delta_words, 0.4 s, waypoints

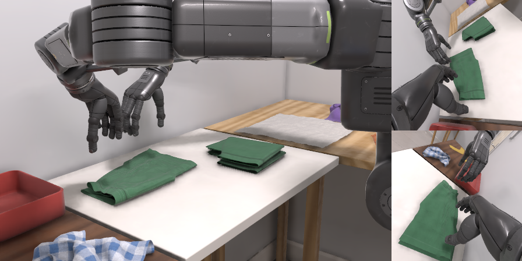R -123 295 1085, 0 100 0, -62 0 -79, 80, tips 15 -1 124, 21 94 125, 4 94 125, -13 95 122, -27 93 108. L -190 271 894, -1 100 0, -31 0 -95, 80, tips 15 1 125, 21 -94 126, 4 -94 126, -12 -95 122, -28 -95 107. Base. Camera 408, 0 27 96, 100 1 0

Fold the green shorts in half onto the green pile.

R left 37 down 55 near 29 tipnear 1 tipleft 1 close 1t500500500i500500500m500500500r500500500l500502499 L right 92 down 75 away 86 cw 19 tipright 1 close 1t500500500i500500500m500500500r500500500l500500501 B500500500
